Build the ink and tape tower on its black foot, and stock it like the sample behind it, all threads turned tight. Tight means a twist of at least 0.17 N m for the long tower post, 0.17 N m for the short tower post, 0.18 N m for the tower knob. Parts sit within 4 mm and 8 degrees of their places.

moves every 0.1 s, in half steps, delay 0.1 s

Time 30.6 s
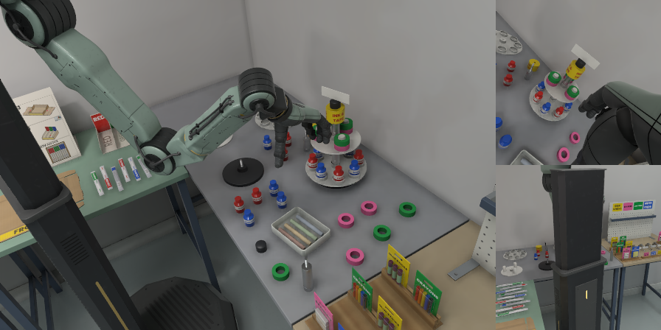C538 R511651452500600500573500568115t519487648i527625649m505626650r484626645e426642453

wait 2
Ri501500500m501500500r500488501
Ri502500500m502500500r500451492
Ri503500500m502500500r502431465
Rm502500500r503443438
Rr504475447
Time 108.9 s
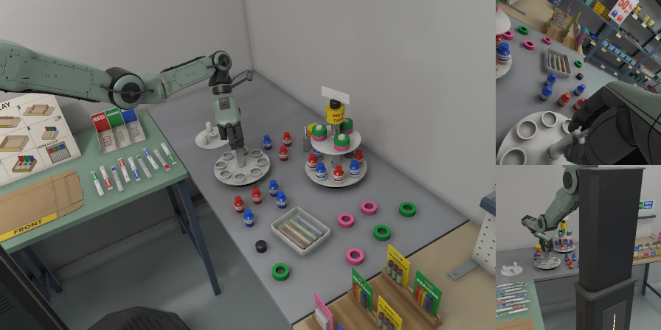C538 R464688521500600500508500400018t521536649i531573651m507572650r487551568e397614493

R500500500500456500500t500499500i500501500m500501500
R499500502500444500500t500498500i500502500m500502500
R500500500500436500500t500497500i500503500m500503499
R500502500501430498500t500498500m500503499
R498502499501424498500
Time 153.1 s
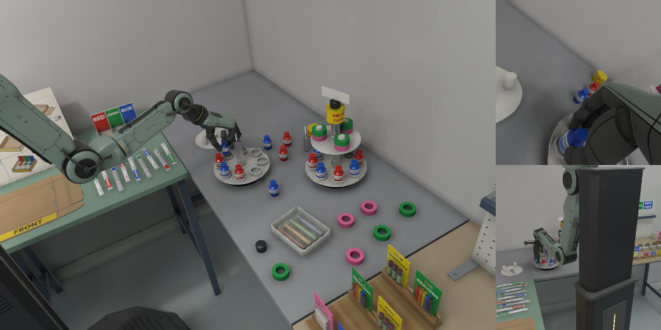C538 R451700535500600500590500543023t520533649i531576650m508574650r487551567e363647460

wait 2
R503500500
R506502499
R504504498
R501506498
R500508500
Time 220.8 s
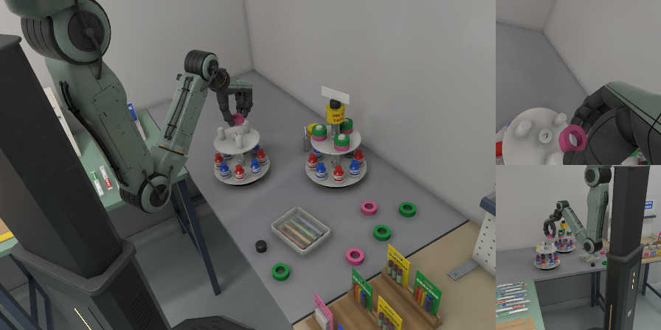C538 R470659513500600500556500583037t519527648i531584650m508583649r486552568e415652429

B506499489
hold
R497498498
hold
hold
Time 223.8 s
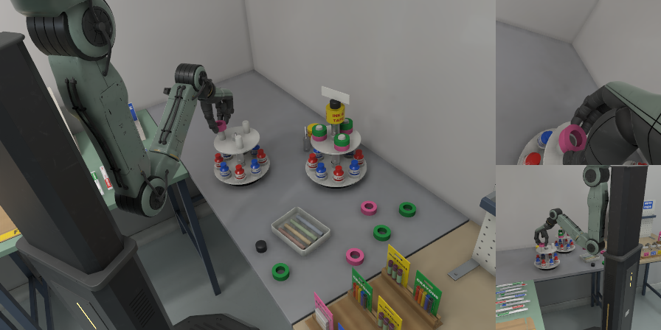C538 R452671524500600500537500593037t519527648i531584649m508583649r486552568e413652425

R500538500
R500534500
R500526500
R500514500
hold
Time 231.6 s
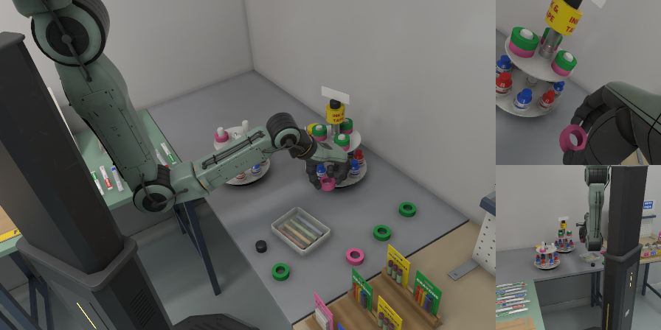C538 R527687461501600500592499538037t519528648i531585650m508584649r487550569e419652428

R407462534500504503500
R409464541500504503500
R412466548
R417468551500502503500
R422470555500502503500
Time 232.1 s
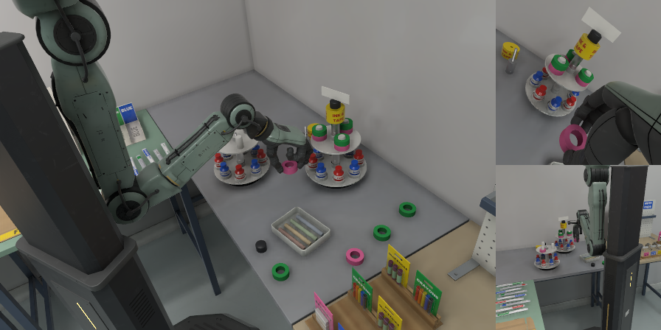C538 R502677471501600499594499535037t519528648i531585650m508584649r486552568e403651422

R428474559500504503500
R432476560
R437480563502502501500
R441482566502502501500
R444484571500502503500
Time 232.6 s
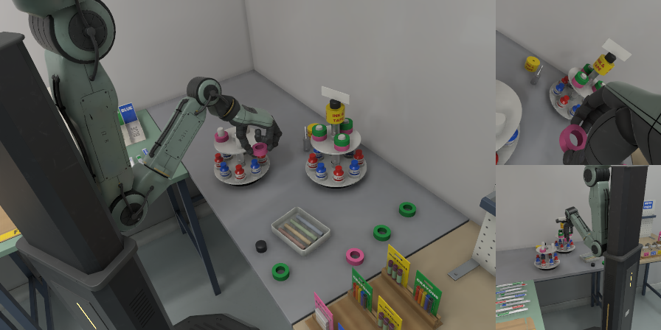C538 R483669487501600500595499532037t519528648i531585650m508584649r486552568e404651416

R444486578500502503500
R450496580499502502500
R462512571499502502500
R474516550502502501500
R488508523
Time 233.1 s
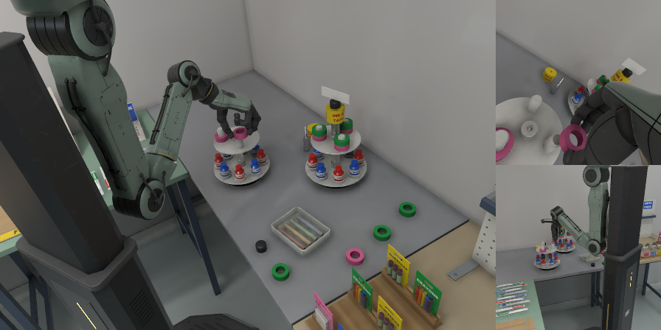C538 R469668507501600499596500529037t519528648i531585650m508584649r486552568e413652424

R497502505502500501500
hold
hold
R500520500
R498538499
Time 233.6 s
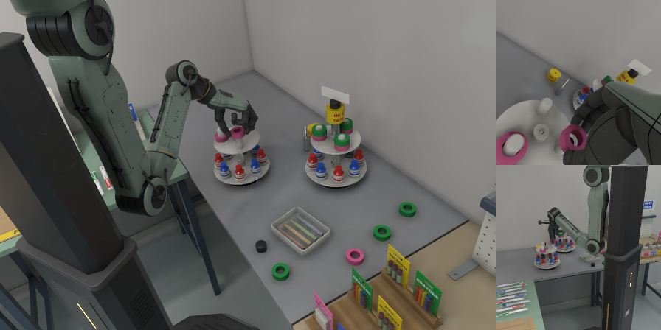C538 R467669509500600500596500529037t519528648i531585650m508584649r486552568e414652425

R500544497
R500538497
R500532500
R499526502
R500514500
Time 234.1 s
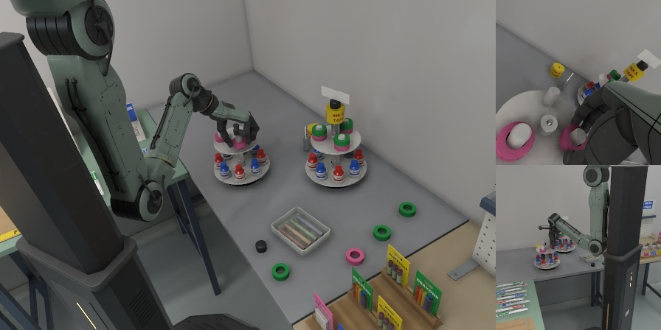C538 R467679509500600500596500529037t519528648i531585650m508584649r486552568e412652421

hold
R498500499
hold
hold
Rt502517496m499491497
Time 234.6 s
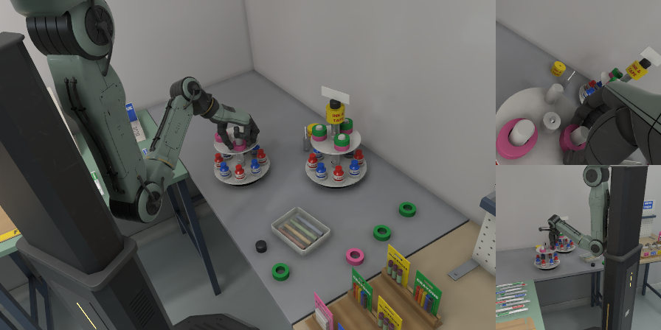C538 R467681509500600500596500529037t519528648i531585650m508584649r486552568e412652420

Rt501508498i499496499m500496499
R500500500500502500500t499500500i500501500m501500500
Rt500499500m500501500
Ri500501500m500501500
Ri500501500m500501500
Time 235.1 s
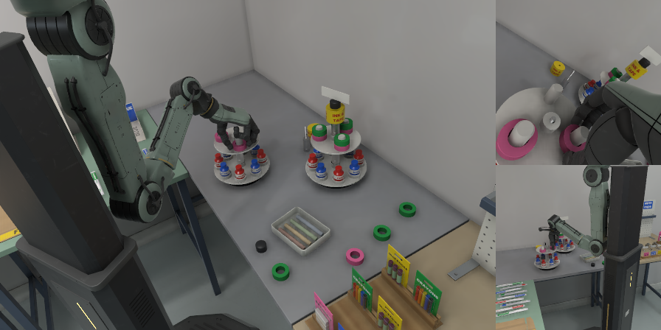C538 R467681509500600500596500528041t519526649i531587650m508585650r486552568e412652420

Rt500499500i500502500m500502500
Rt500494500i500505500m500506500r500499501
R501494498500498500500t500491500i500507500m500508500r500498505
R504468498t500494500m500506500r501497508
R509442491i500502500r501498508
R528444464500496500500r500499506
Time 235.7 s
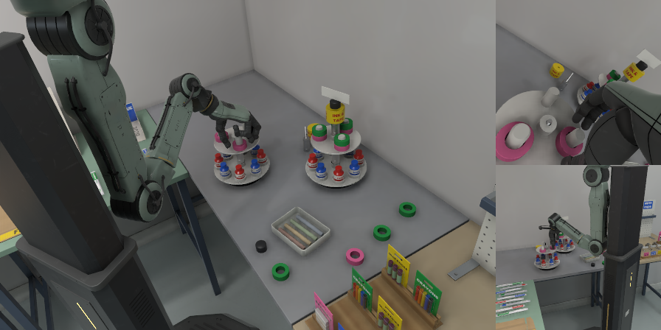C538 R468676509500600500596500529056t519519649i531594650m508594650r487549574e412652421

R551462436499494502500r500500504
R559484424500494500500r500500502
R558500426500494500500
R555510431498494499500
R554514435500496497500
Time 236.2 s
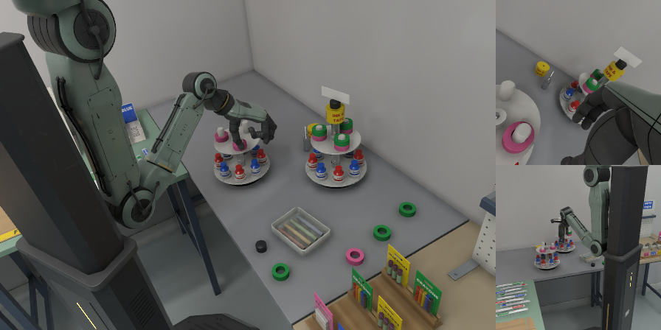C538 R481670492499600500594501534057t519518649i531594650m508594650r487549579e407651418

R554518435500496497500
R552520434498494499500
R552520434498494499500
R552522434501496498500
R552524434501496498500
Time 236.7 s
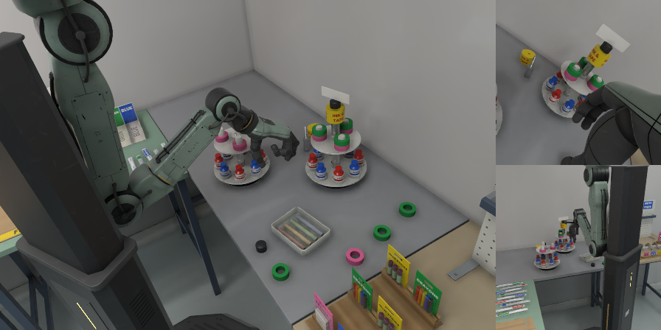C538 R497676472499600501592500540057t519518649i531594650m508594650r487549579e400651420

R553524432498494499500
R558528429498494499500
R561530425498494499500
R561534421498494499500
R563534419498494499500
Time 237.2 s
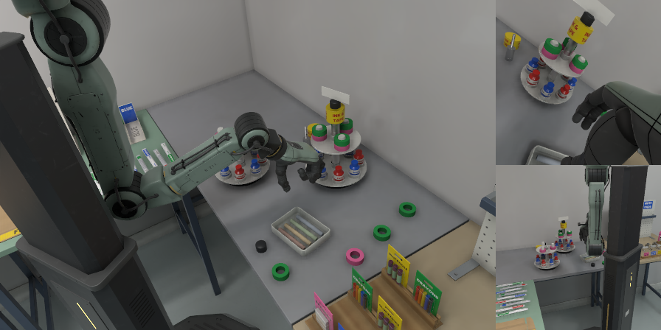C538 R511683454500600501589500545057t519518649i531594650m508594650r487549579e405652425

R563536422498492499500
R563538422498492499500
R563540422498494499500
R560542423498494499500
R559546424498494499500
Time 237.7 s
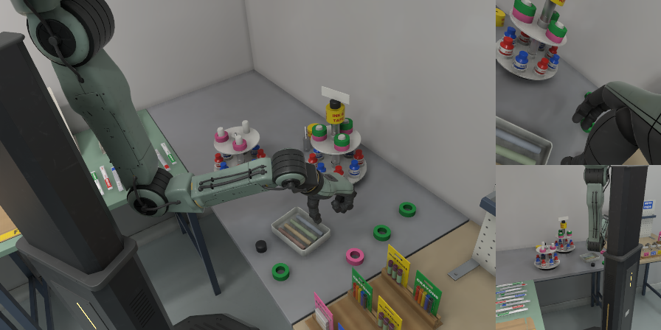C538 R529694432500600500586500551057t519518649i531594650m508594650r487549579e420652426

R556548429498494499500
R545550444498494499500
R531548461498496499500
R514528480498498499500
R503508495
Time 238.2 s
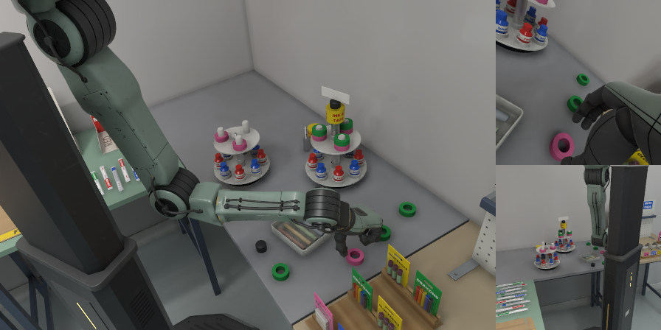C538 R541707416499600500583501556057t519518649i531594650m508594650r487549579e436649420

hold
hold
R500500503
R501500506
R500502507
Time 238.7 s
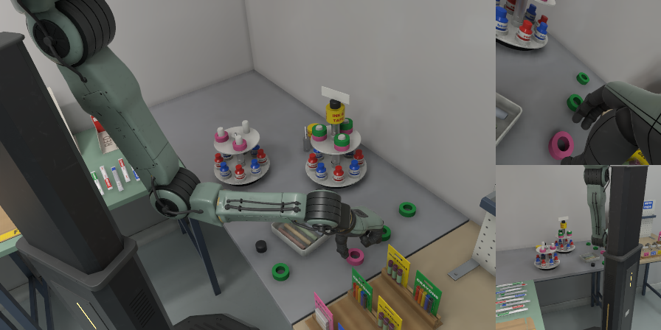C538 R541707417500600500583500556057t519518649i531594650m508594650r487549579e437649420

R499504504
R499508502
R499510502
R500510500
R500510500
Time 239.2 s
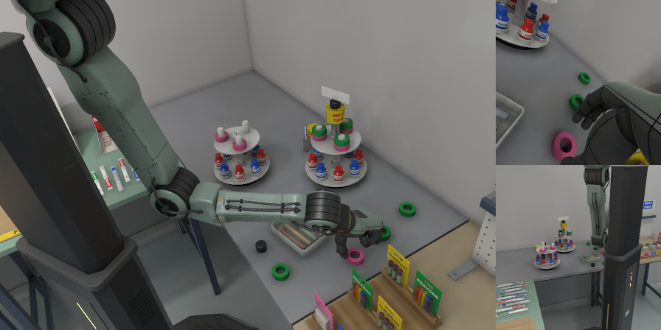C538 R541709417500600500583500556057t519518649i531594650m508594650r487549579e436649420

R500510500
R500510500
R500510500
R500510500
R500512500
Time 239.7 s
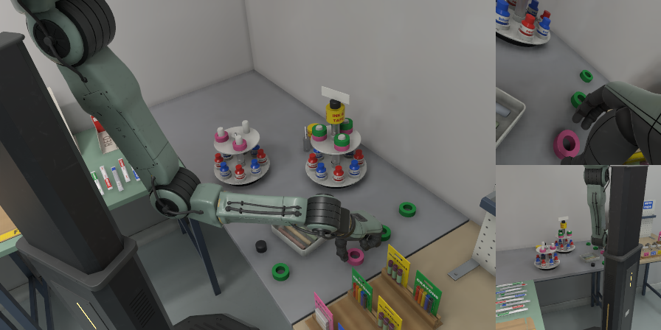C538 R541712417500600500583500556057t519518649i531594650m508594650r487549579e436649420

R500510500
R500510500
R500510500
R500510500
R500510500
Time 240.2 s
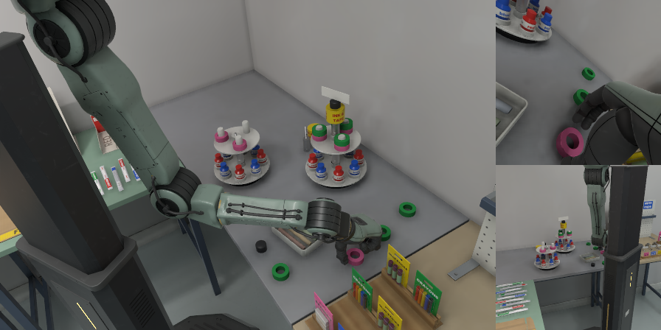C538 R541715417500600500583500556057t519518649i531594650m508594650r487549579e437649420

R500510500
R500510500
R500510500
hold
hold
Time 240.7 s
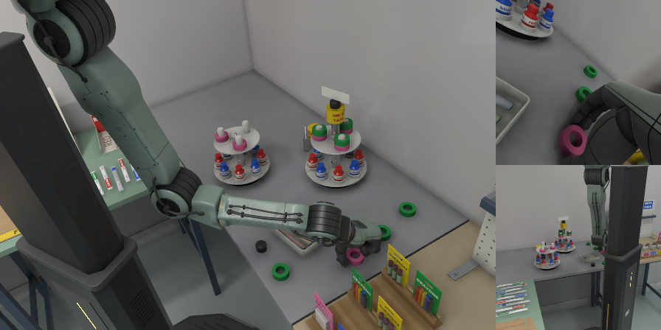C538 R541718417500600500583500556057t519518649i531594650m508594650r487549579e437649420

hold
Rt500504500i500496500m500496500
Rt500505500i500495500m500495500
Rt500505500m500495500
Rt500504500i500496500m500495500
Rt500504500i500496500m500495500
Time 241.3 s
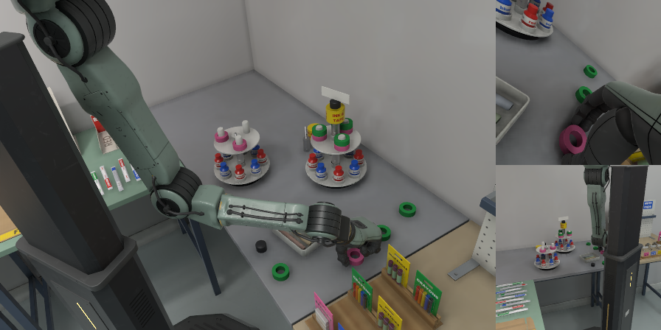C538 R541718417500600500583500556046t519524649i531589650m508588650r487549579e437649420

Rt500504500i500496500m500495500
Rt500504500i500496500m500495500
Rt500499500i500496500m500501500
Rt500501500i499500500m500499500
Rt501509498i499498499m500496498r500500499
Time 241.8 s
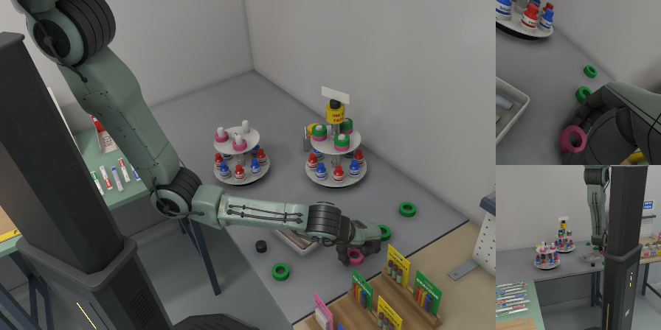C538 R541718417500600500583500556042t519524649i531584650m508585650r487549579e437649420

Rt502517497i499495499m500492498r500500496
Rt501515497
R497480505r500500496
R493452510i499494499r500500497
R482436529500494500500r500500497
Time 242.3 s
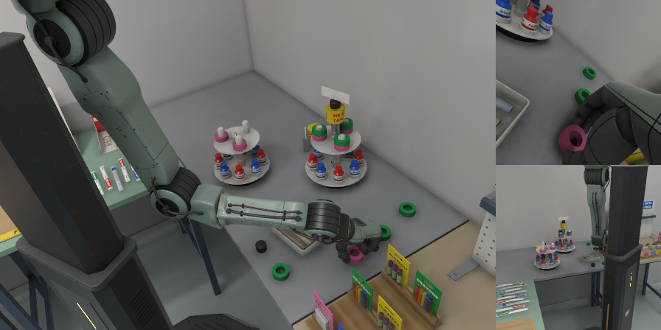C538 R541714418500600500583500556038t520527648i531585650m509585650r487549574e436649420

R464438558500488500500t501515497i499493498m499491497r500501497
R452444577500484500500t501517496i499492498r500501497
R449450584502482501500t501519496i499491498m499490497r500501497
R448456586502480501500r500501497
R448460586502480501500
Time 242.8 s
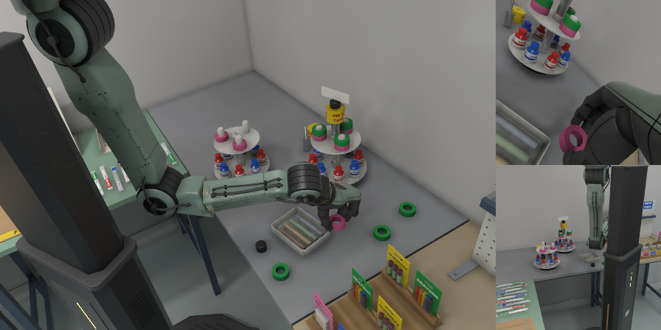C538 R530698436501600499575500566038t519528648i531584649m507584650r487550569e427651425

R448462586502480501500r500501498
R447462588502480501500
R446462589502482501500
R446464589500482503500
R447466588500480503500
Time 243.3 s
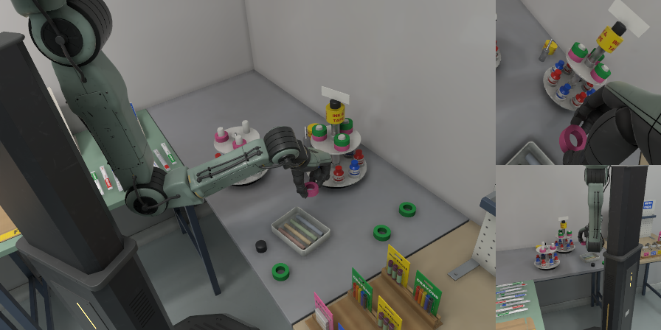C538 R514687461501600499562501579037t519528648i531584649m507584650r487551567e417652427

R446466589503480502500
R445466591503480502500
R446466589502480501500
R446468589502480501500
R446470592502482501500
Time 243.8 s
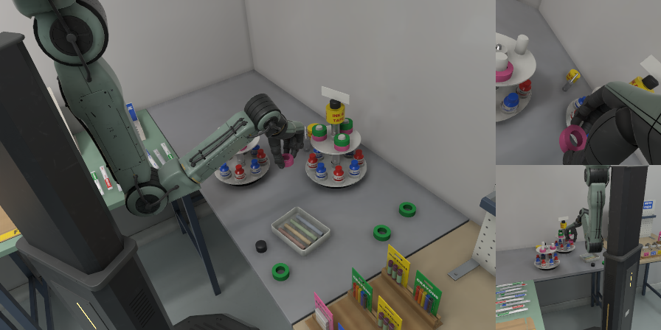C538 R501678483501600499548501588037t519528648i531584649m507584650r487551567e416652427

R446470592502482501500
R445470591502480501500
R445472591502480501500
R445474591503480502500
R444476592503482502500
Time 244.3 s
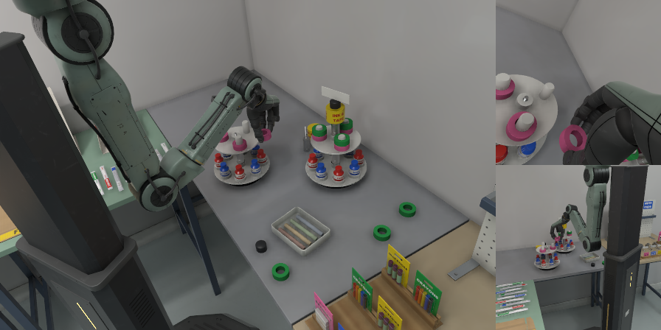C538 R486670508501600499532501595037t519528648i531584649m507584650r487551567e420652431

R445480594502482501500
R449492584502482501500
R457508570502484501500
R472512546502490501500
R488508521
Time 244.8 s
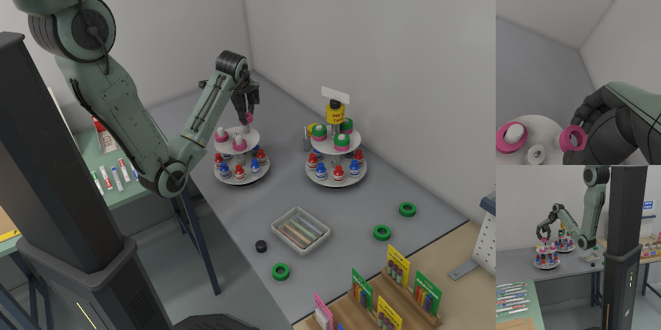C538 R473668529500600499517501599037t519528648i531584649m507584650r487551567e425651440

R499502504502498501500
hold
hold
R500512500
R501532498
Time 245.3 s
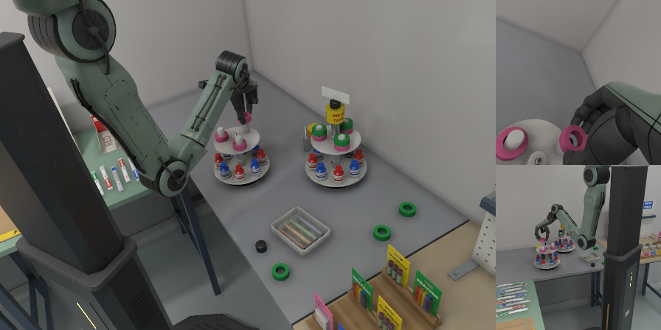C538 R473669531500600500515500599037t519528648i531584649m507584650r487551567e425651441

R501542498
R501542498
R500536500
R500528500t500518496m501491497
R500518500
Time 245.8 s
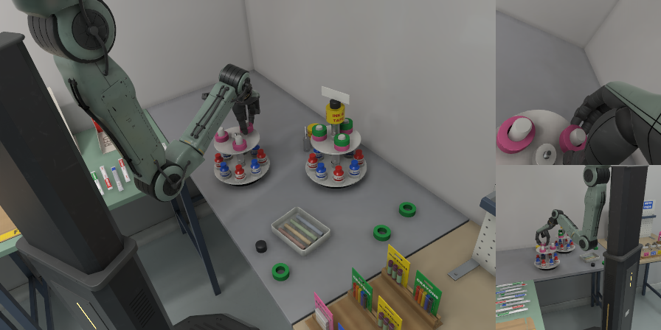C538 R473679530500600500515500599037t519528648i531584649m507584650r487551567e423651438

R498508499
hold
hold
Rt502517496
Rt501508499i499496500m500496499
R500500500500502500500t499500500i500501500m500500501
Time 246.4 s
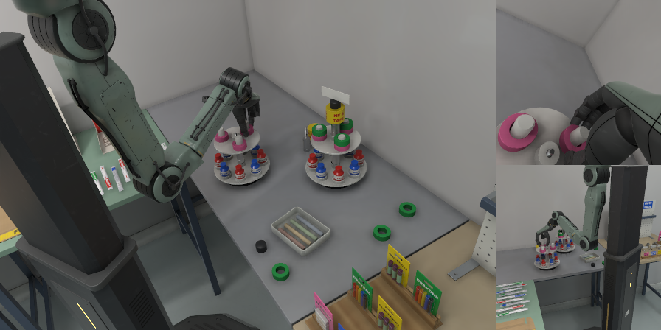C538 R473681530500600500515500599037t518528648i531584649m508584650r487551567e422651437

Rt500499500m500501500
R500500500500498500500
R500500500500498500500t500499500i500501500m500501499
R500500500500502500500i500502500m500502500
R500498500t500495500i500506500m500506500r500499501
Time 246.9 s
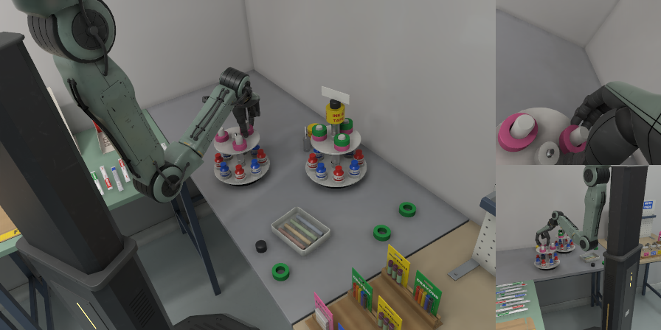C538 R473681530500600500515500599042t518525649i531586650m508586650r487551567e422651437

R500492500500498500500t501493500i500508500m500508500r500498506
R501466498i500505500m500506500r500497508
R506438495500502500500t501497500r500498508
R522424479500510500500r500500506
R542424459500516500500t501500500r500500504
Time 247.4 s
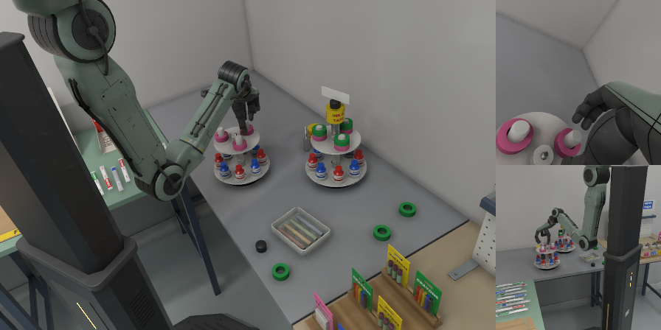C538 R474672529500600500517500599056t519518649i531593650m508594650r487548576e425651439

R559442439500520500500
R570464427499522502500r500500501
R574484420499522502500
R577494420498522499500r500500501
R577502420498522499500
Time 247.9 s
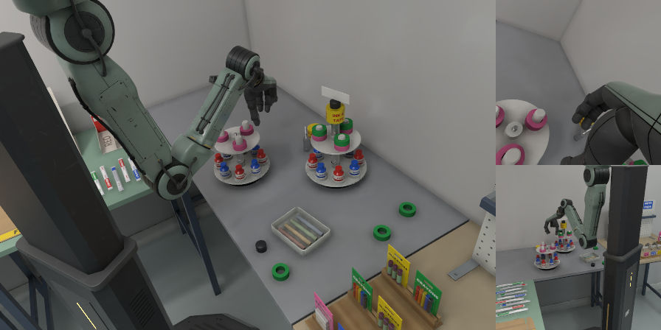C538 R489660513500600501534499594056t519518649i531593650m508594650r487548579e428651438

R576508422498522499500
R576514422498522499500
R576518422497522500500
R577520420497522500500
R574524420498522499500
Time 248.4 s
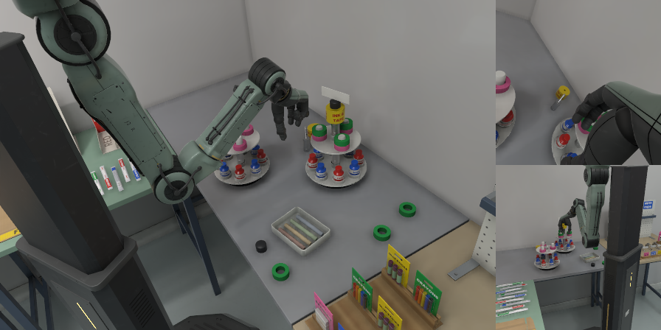C538 R510663492499600501552500585056t519518649i531593650m508594650r487548580e431650434

R573528422498522499500
R573530422498522499500
R575530423498522499500
R572534424498522499500
R572538424498522499500
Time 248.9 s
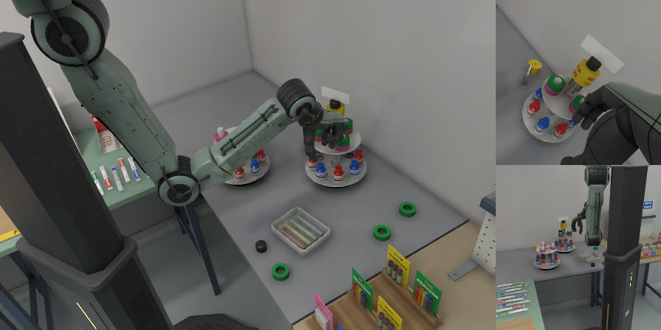C538 R530670471499600501568500573056t519518649i531593650m508594650r487548580e437649431

R571542425498522496500
R570546427498524496500
R568550428498524499500
R564556431498522499500
R562564434498522499500
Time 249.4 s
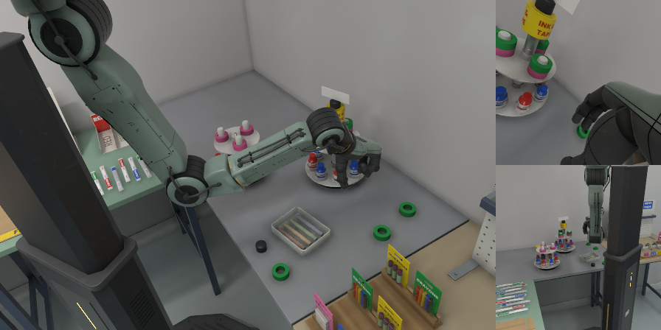C538 R551683449499600500583500555056t519518649i531593650m508594650r487548580e446647427

R558574440498522499500
R549580449500522497500
R531582463500520497500
R517576480500516497500
R506546492497510498500
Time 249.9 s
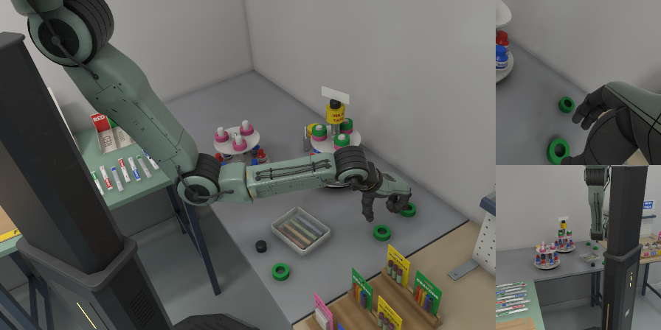C538 R563703435499600501592501539056t519518649i531593650m508594650r487548580e452645424

R501516498
hold
hold
hold
hold
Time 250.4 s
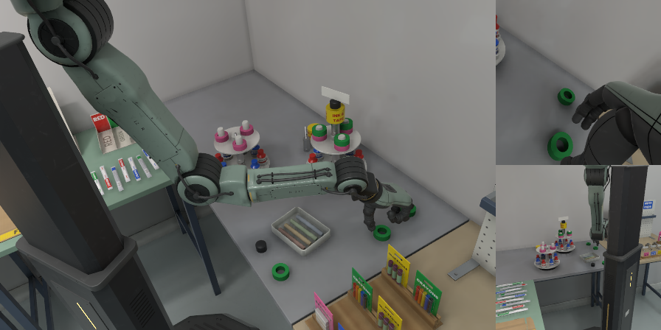C538 R564707435500600500593500536056t519518649i531593650m508594650r487548580e452645425

R499504504
R497510508
R498520506
R499528502
R500532500
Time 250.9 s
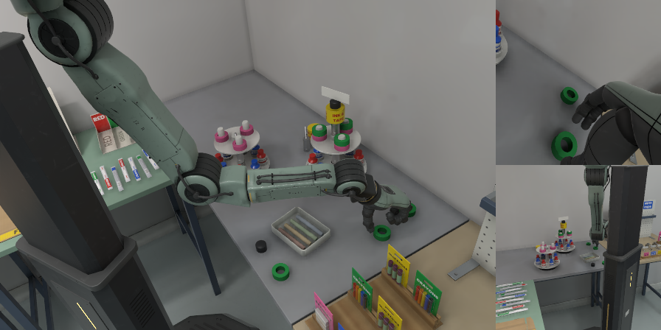C538 R563710436500600500593500536056t519518649i531593650m508594650r487548580e452645425

R501534498
R500528500
R500522500
hold
hold
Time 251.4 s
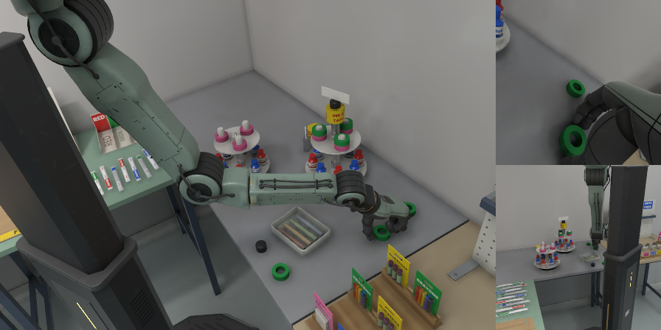C538 R563718436500600500593500536056t519518649i531593650m508594650r487548580e453644425

R500500500
hold
Rt500502500i500499500m500498500
R500498500t500505500i500495500m500495500
Rt500505500m500495500
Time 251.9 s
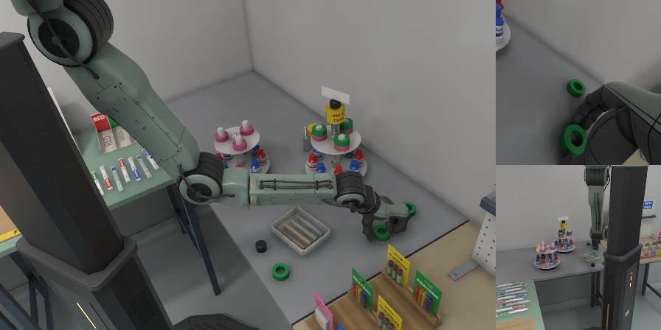C538 R564718436500600500593500536055t519519649i531593650m508593650r487548580e453644425

Rt500505500i500495500m500495500
Rt500504500i500496500m500495500
Rt500504500i500496500m500495500
Rt500504500i500496500m500495500
Rt500499500i499501500m500495500
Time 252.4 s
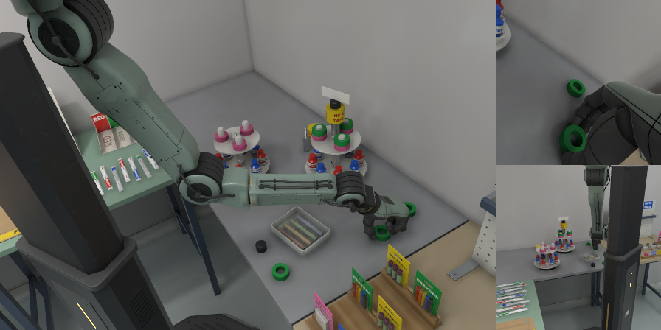C538 R564718436500600500593500536041t519525649i531585650m508585650r487548580e453644425

Rt500504499i499499500m500499499
Rt501512498i499496499m500496498r500501497
Rt501516497i500494499m500495498r500500496
Rt501511498m500495499
R499494502t501512498i499494499m499494498r500500497
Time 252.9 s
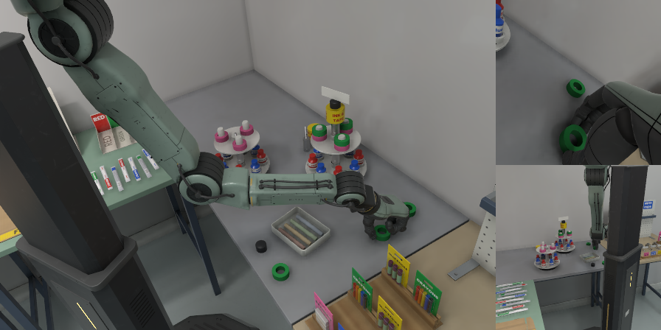C538 R564718436500600500593500536038t520527648i531585650m508584650r487548577e453644425

R494468505r500500497
R485442511t501514497i499492499m500492498r500500497
R462434529500494500500t501515497r500501497
R439438547502486501500t501517496i499491498r500501497
R426446558502482501500t501519496i499490498m499491497r500501497
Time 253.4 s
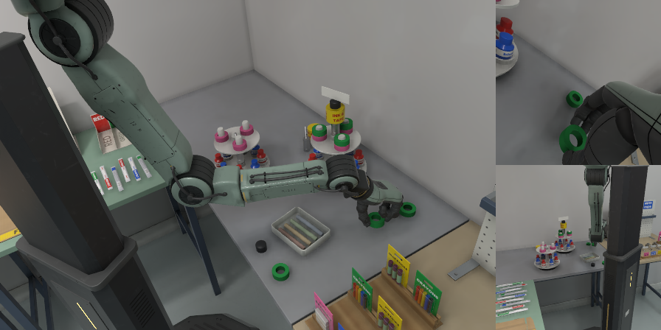C538 R558706440501600500592500539038t520527649i531584650m508583650r487549572e447647426

R423450563502482501500r500501497
R423454563500482503500
R421456562500482503500m500491497r500501498
R420458563502482501500
R419460565502482501500
